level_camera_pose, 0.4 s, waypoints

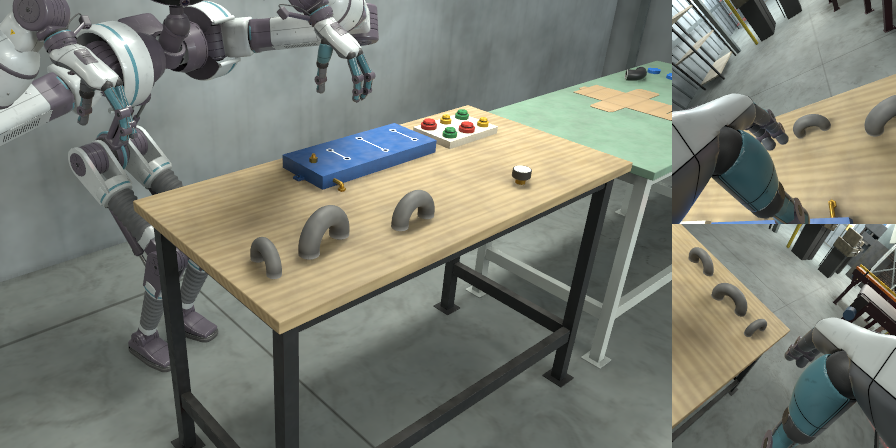R -474 511 1348, 0 100 0, 84 0 -54, 119, tips 21 -14 152, 30 130 154, 6 130 155. L 23 510 1627, 1 100 1, -85 0 52, 89, tips 22 -2 155, 34 -110 155, 9 -114 154. Base. Camera 1640, 1 48 88, 100 -2 0
R381628587500600500584500446119t500500500i500500500m500500500 L506628657501600501415500552089t500500500i500500500m500500500 B500500500

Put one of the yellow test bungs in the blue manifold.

R382628587500600500584500446119 L524634674500600500413500549066t500492499i500518500m500518500
